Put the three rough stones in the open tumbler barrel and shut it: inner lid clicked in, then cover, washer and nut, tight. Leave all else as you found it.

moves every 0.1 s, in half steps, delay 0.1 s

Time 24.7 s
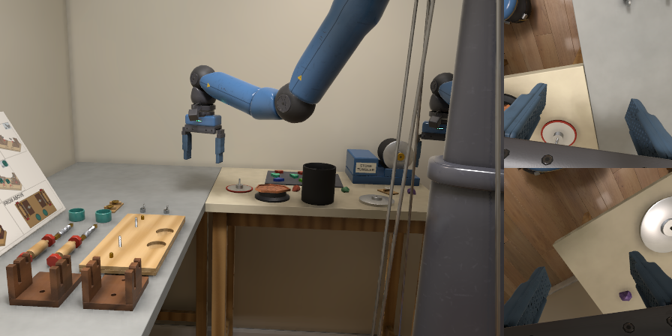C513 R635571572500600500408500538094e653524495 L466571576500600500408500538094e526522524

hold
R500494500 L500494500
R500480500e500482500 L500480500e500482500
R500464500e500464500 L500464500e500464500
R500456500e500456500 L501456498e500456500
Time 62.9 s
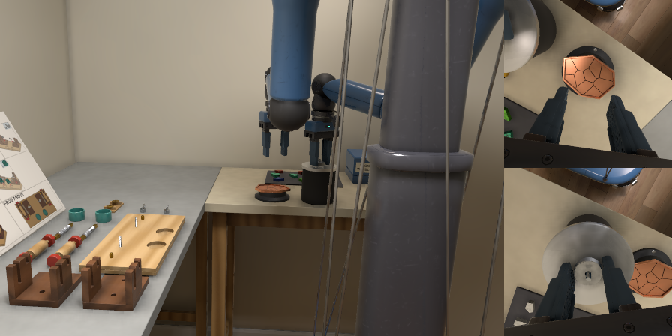C513 R553573586500600500415500448041e608520529 L519568590500600500406500467048e521526512

hold
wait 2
R500480500500494500500
R504460502500486500503
R518456508500476500500
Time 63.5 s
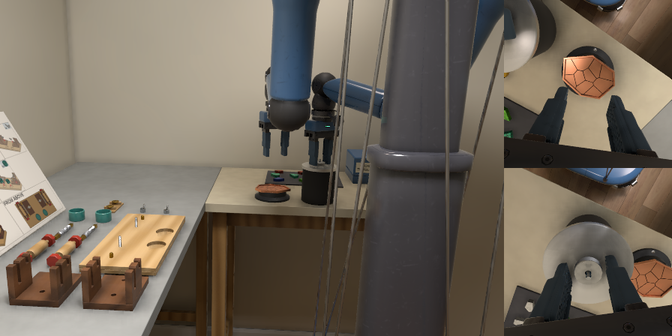C513 R553572586500600500416500446042e608520529 L519568590500600500406500467048e521526512

R537464516500470500500
R549484522500466500500
R557506525500466500500
R558520526500466500500
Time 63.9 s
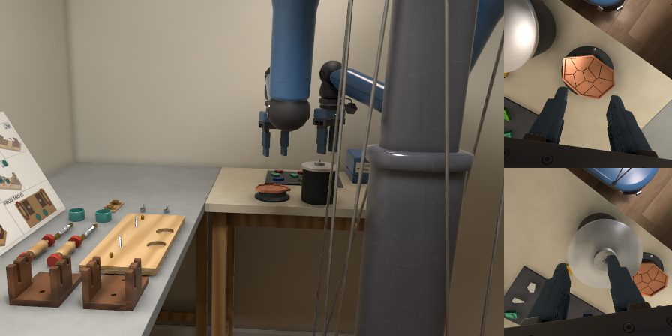C513 R560565590500600500430500429045e610521529 L519568590500600500406500467048e521526512

R558524528500466500500
R556528527501466498500
R554530526501466498500
R554530526500464500500
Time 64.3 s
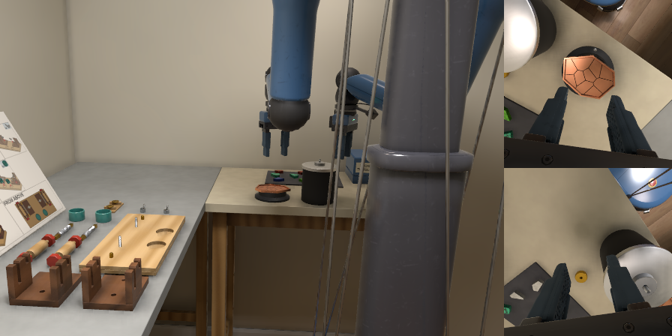C513 R573570596500600500451500413045e615522529 L519568590500600500406500467048e521526512

R555528524500464500500
R555530524500466500500
R555530524501466498500
R555530524501466498500
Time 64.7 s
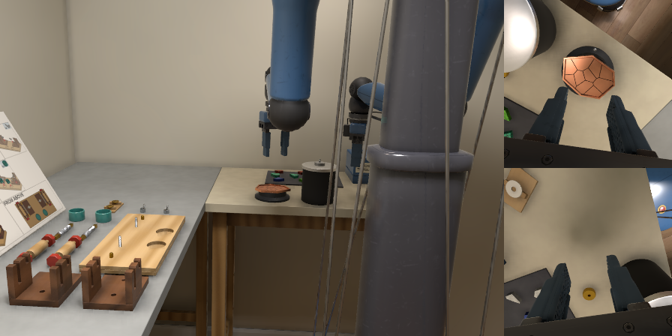C513 R585577601500600500476499403045e619522529 L519568590500600500406500467048e521526512

R554530526502466501500
R554528526502466501500
R555528524501466498500
R554530526501466498500
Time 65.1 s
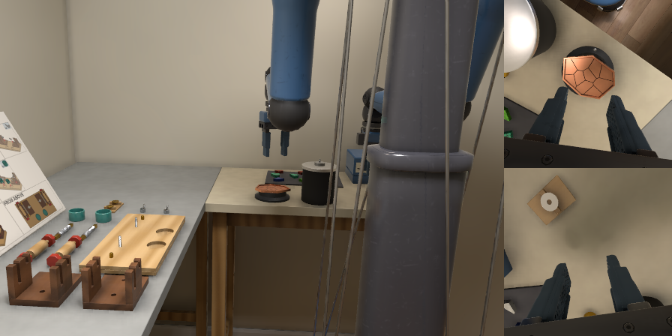C513 R598584607500600500502500400045e622522531 L519568590500600500406500467048e521526512

R554530526500466500500
R552528525500466500500
R551526523500468500500
R540520518501474498500
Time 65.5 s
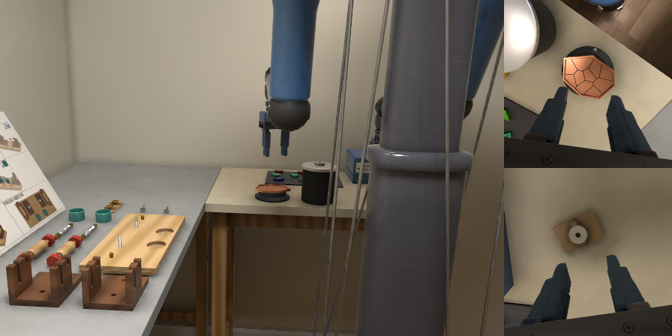C513 R610591613500600500528500404045e624521535 L519568590500600500406500467048e521526512

R527514512503482499500
R513506506
R504500502500498500500
hold
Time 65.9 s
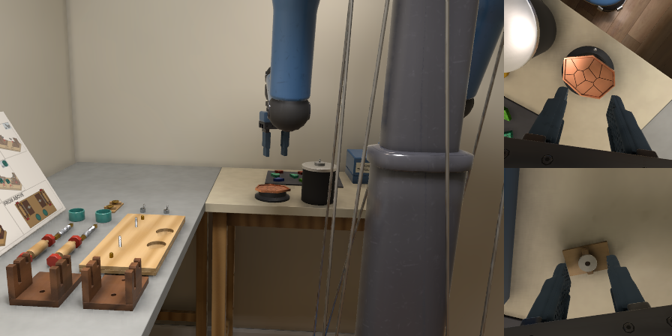C513 R616594616500600500541500409045e626520538 L519568590500600500406500467048e521526512

hold
R498512499
R498524499
R500522500
